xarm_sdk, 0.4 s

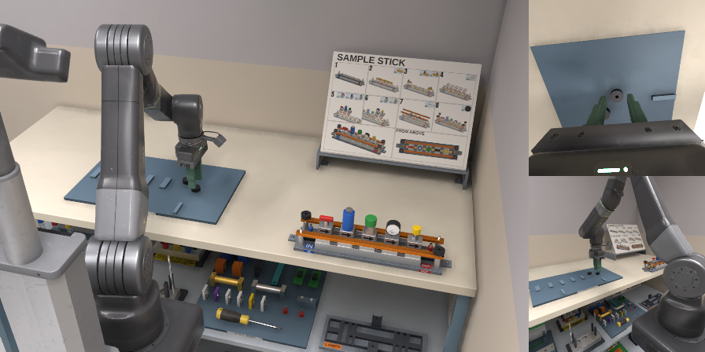R 558 38 48, 0 0 -100, -100 1 0, 37. Base. Camera -699 -518 933, 81 23 -54, 26 -96 -1
arm.set_servo_cartesian([557.8, 38.3, 48.3, 179.9, -0.1, -90.5])
arm.set_gripper_position(282)
base.move(0.0, 0.0, 0.0)

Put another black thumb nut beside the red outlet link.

arm.set_servo_cartesian([557.6, 38.0, 29.0, 179.8, -0.2, -90.5])
